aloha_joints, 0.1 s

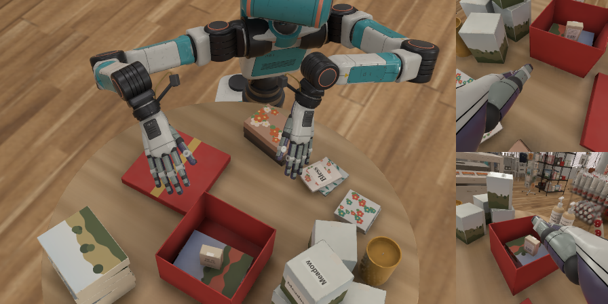R joints 124 78 -69 94 101 -78 36, 579 -379 196, 11 48 -87, 99 -12 6, 26, tips 55 104 74, 27 141 92, 4 149 97, -18 141 93, -40 121 80. L joints 128 16 -79 96 95 -78 102, 528 -144 137, -31 -51 -80, -92 -4 38, 27, tips 56 -104 75, 27 -141 91, 4 -150 97, -18 -142 93, -40 -120 81. Torso joints 128. Camera 1308 -457 1204, -58 14 -80, 22 97 1
[2.228, 0.287, -1.381, 1.679, 1.661, -1.368, 1.772, 0.29, 0.056, -0.104, 0.075, 0.027, -0.141, 0.091, 0.004, -0.150, 0.097, -0.018, -0.142, 0.093, -0.040, -0.120, 0.081, 2.172, 1.358, -1.208, 1.640, 1.769, -1.361, 0.627, 0.28, 0.055, 0.104, 0.074, 0.027, 0.141, 0.092, 0.004, 0.149, 0.097, -0.018, 0.141, 0.093, -0.040, 0.121, 0.080, 0.128]

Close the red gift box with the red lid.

[2.190, 0.266, -1.355, 1.663, 1.676, -1.321, 1.836, 0.29, 0.056, -0.104, 0.075, 0.027, -0.141, 0.091, 0.004, -0.150, 0.097, -0.018, -0.143, 0.092, -0.040, -0.120, 0.081, 2.163, 1.444, -1.197, 1.723, 1.782, -1.361, 0.852, 0.28, 0.056, 0.104, 0.074, 0.027, 0.141, 0.091, 0.004, 0.149, 0.098, -0.018, 0.141, 0.093, -0.040, 0.121, 0.080, 0.128]
